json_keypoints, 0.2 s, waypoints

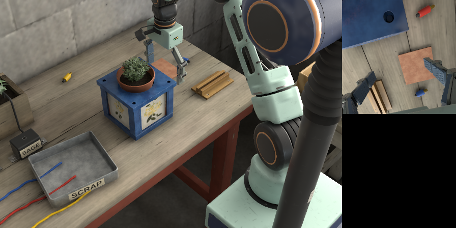R 574 -158 57, 0 0 -100, 100 0 0, 127. Base. Camera -294 657 1025, 51 -50 -70, -69 -72 0
{"arm": {"points": [573.7, -157.8, 176.8, 500.5, -157.7, 56.6, 647.7, -158.4, 57.1]}, "base": [0.0, 0.0, 0.000]}

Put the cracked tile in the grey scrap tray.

{"arm": {"points": [602.0, -173.8, 177.1, 529.0, -173.7, 56.5, 676.8, -175.0, 57.7]}, "base": [-0.5, 0.0, 0.000]}
